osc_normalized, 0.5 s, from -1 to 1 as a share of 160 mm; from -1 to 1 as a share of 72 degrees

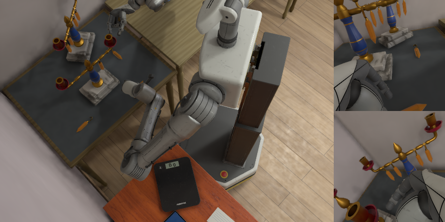R 604 -141 266, -4 90 -43, 97 -7 -24, 16, tips 15 28 134, 17 73 136, 7 47 80, -11 44 71. L 469 26 67, -2 -34 -94, -100 7 0, 17, tips 15 -27 135, 16 -74 136, 7 -47 80, -11 -43 71. Base. Camera -29 705 1702, 17 -34 -92, -95 -31 -7

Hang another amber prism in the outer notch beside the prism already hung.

[-0.041, -0.027, 0.282, -0.014, 0.072, 0.122, 0.69, 0.000, 0.000, 0.000, 0.000, 0.000, 0.000, 0.000, 0.000, 0.000, 0.000, 0.000, 0.000, 0.003, 0.001, -0.004, 0.000, 0.000, 0.000, 0.66, 0.000, 0.000, 0.000, 0.000, 0.000, 0.000, 0.000, 0.000, 0.000, 0.000, 0.000, 0.000, 0.000, 0.000, 0.000]
